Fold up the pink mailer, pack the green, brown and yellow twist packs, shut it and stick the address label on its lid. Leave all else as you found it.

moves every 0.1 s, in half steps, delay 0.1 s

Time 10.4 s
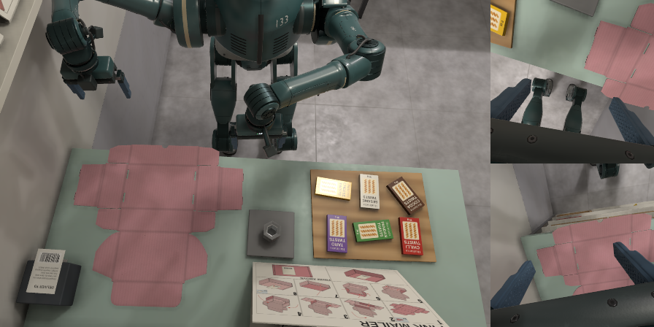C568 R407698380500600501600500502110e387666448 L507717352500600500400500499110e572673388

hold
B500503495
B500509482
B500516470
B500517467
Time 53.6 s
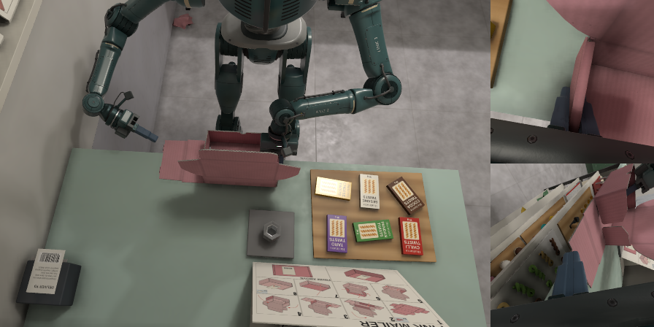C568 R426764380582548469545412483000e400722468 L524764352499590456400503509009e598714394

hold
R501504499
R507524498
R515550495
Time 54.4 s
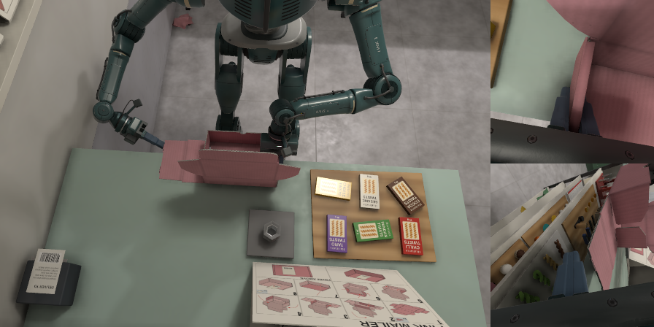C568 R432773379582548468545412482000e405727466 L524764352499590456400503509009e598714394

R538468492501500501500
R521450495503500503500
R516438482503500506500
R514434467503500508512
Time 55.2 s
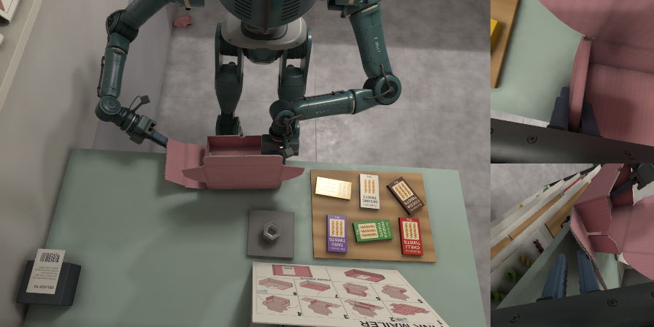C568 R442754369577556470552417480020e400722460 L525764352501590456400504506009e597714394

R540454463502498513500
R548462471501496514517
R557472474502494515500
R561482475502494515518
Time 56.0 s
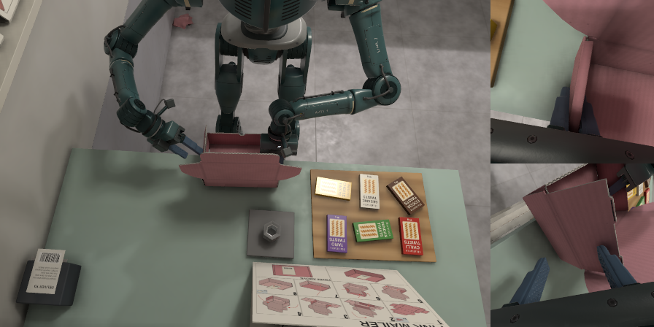C568 R461743357565572476570431483073e403720440 L524764352500590456400504507009e597714394

R531522488490492526500
R533528485488492530500
R528532485487494534500
R521534487486494539489
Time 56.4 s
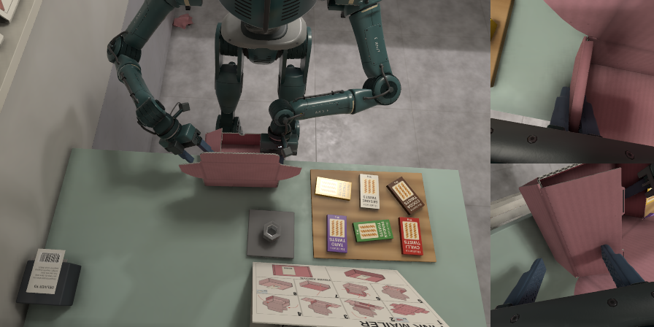C568 R468747355552581474583445493078e406721433 L524764352500590456400503507009e597714394

R517538494486498542500
R511538497486502544484
R507538501487504543500
R503538500487506540483
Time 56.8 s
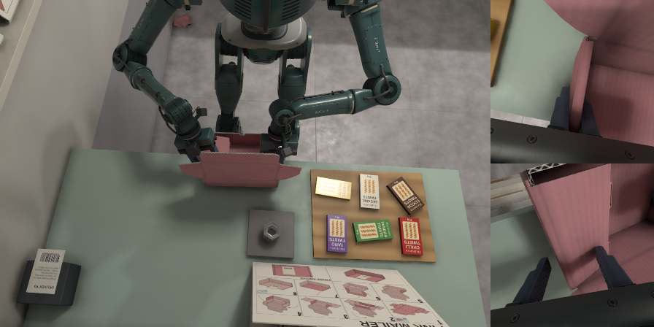C568 R472754353527590466596471499059e411722428 L524764352500590456400503507009e597714394

R499538501491508533500
R493536502492508526489
R494536503496506516500
R496532504499504510500
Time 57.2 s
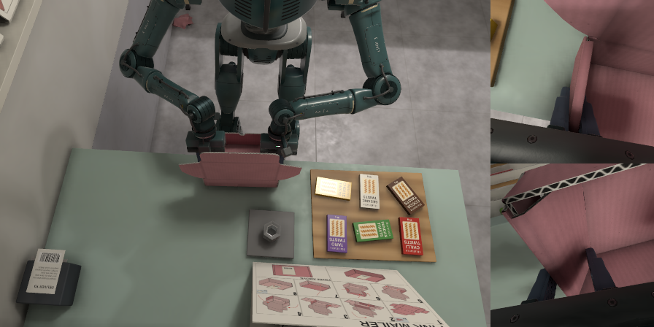C568 R471760353503590457600495496037e415725426 L524764352500590456400503507009e597714394

R493520502500502506500
R492508500502502504463
R487500499502502504500
R487498499500500506500
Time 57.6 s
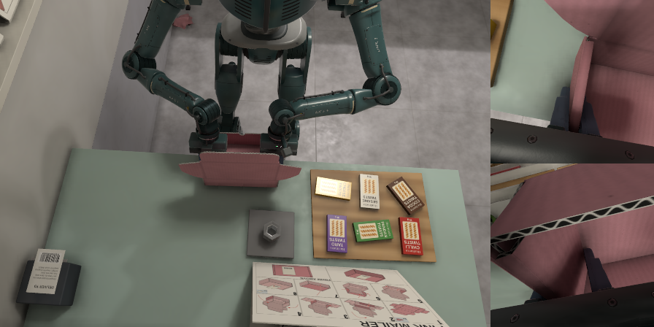C568 R470765354497590457600500494031e416726426 L524764352500590456400503507009e597714394

R489500500500500508500
R497500500502502510500
R499500499
hold
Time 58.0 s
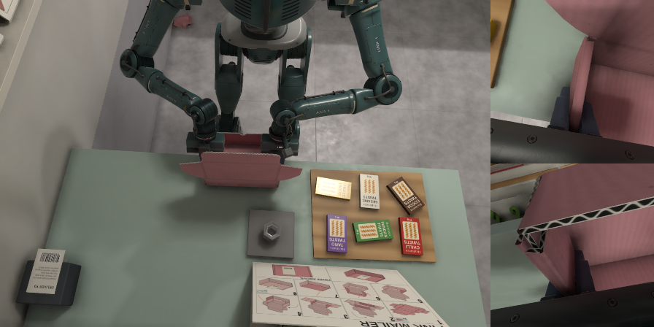C568 R468764354496590456600502495009e415725427 L525764352499590456400503508009e598714394

R499502499
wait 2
B504500500
B515500500
B530500500
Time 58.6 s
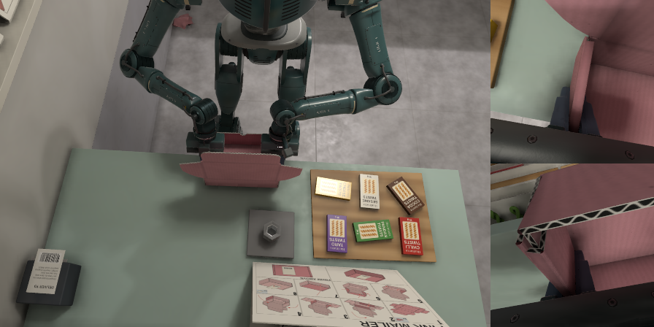C568 R468764354496590456600502495009e415725427 L525764352499590456400503507009e598714394

B540500499
B538500499
B525500499
hold
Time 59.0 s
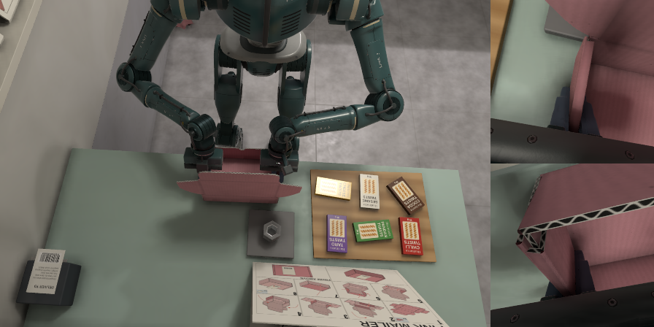C568 R467764339496590456600502495009e414725413 L523764337499590456400503508009e597714379

hold
hold
hold
hold
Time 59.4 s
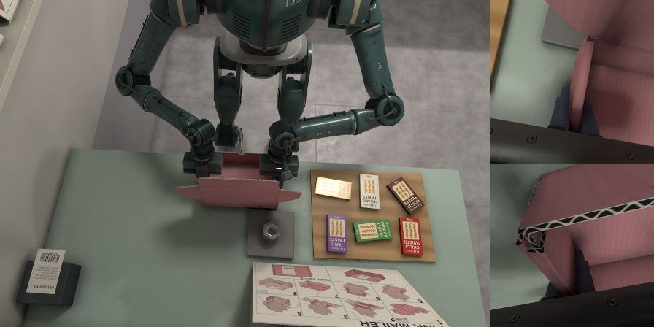C568 R467764337496590456600502494009e414725411 L523764335499590456400503508009e597714377

hold
R499502499496504507508 L497500503494502495508
R499504499490504510500 L497504503488502495500
R499516499486504509500 L497514503484500496500
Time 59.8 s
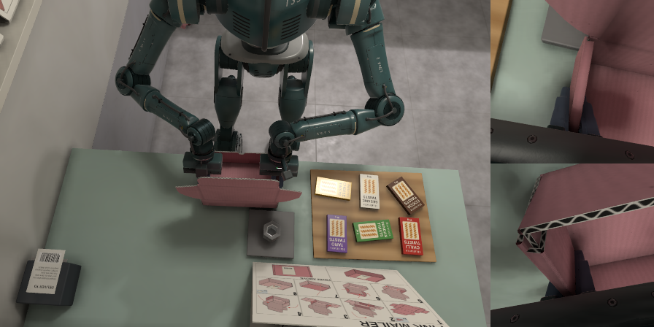C568 R467764337496589456600502494009e413725411 L523764335499589455400503508009e597714377

R501528499485502505508 L497526503486500498508
R500538500 L497536503490500496500
R500542503495502506508 L497542503494500497500
R500544503
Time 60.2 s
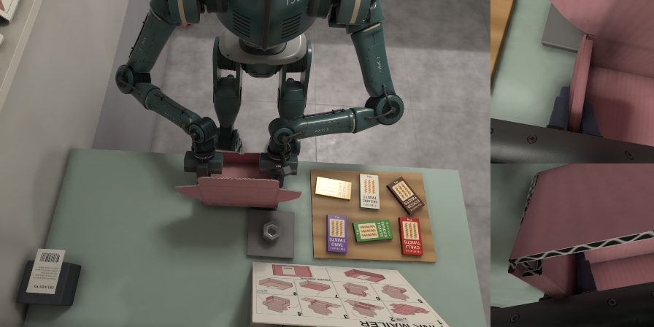C568 R467765337494586449600503494011e413726413 L523765335500586449400504508010e597715378

R500544503496502504500 L499542504
hold
R500542503
hold
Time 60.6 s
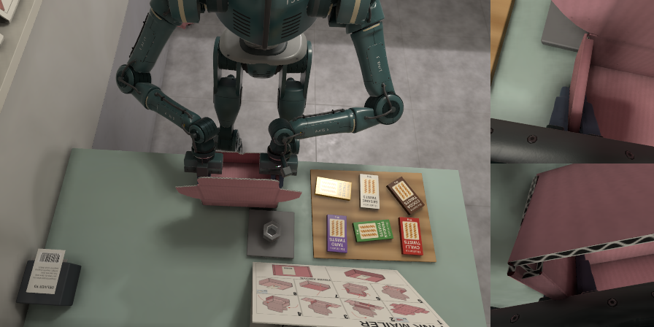C568 R467765337494586450600503494011e414726412 L523765335499586450400504508010e597715378

R500542503496502504510 L497540503493500496510
hold
hold
R501542501
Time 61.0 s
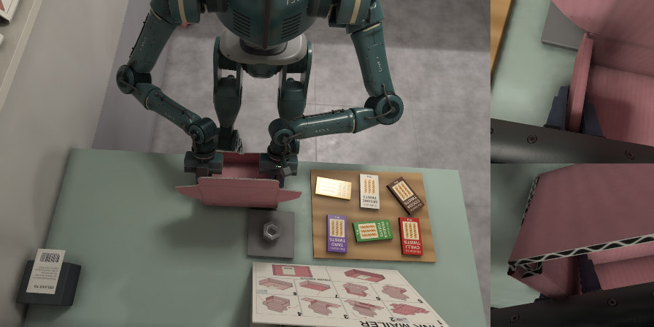C568 R467765337494587451600504494021e414726412 L523765335499587450400504508019e597715378

L499540501
R501542501492502503497 L499540501491498497497
R501542501492502503496
L499540501490498496500
R501542501494502503497 L499540501490498496497
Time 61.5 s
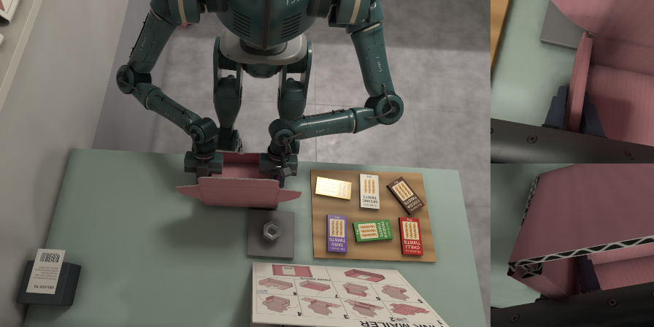C568 R467765337493587450600504494017e414726412 L523765335499587451400503509017e597715378

hold
L499540501
hold
hold
R502494507492504500516 L499490504490496499516
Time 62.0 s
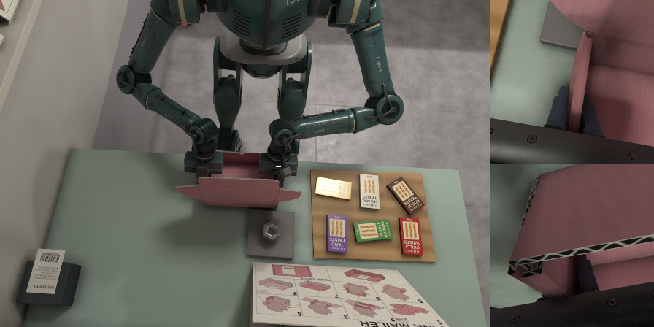C568 R467765337493587451600504494014e414726412 L523765335499587451400504509014e597715378

R501446514493504499526 L499440507493496502526e507484490
R495400517499502499500 L507396510497494503500e511464480
R491386527511502497500 L521388522510500498540
R485414522523514484500 L539424517514522491540
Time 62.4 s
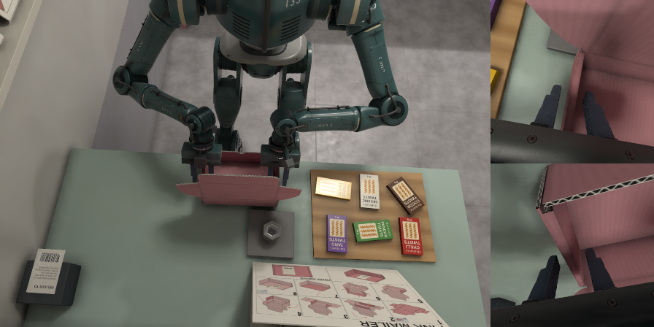C568 R466752341494588453600503493040e412724411 L524751338499588453400502507036e598712376

R479446511530526468486 L555462502511546483534
R477466504532534456500e493488496 L563486493506560479500
R477474501532538454500e479478499 L565496489506562479500
R476478497532540451500e477478504 L565502489506562479500
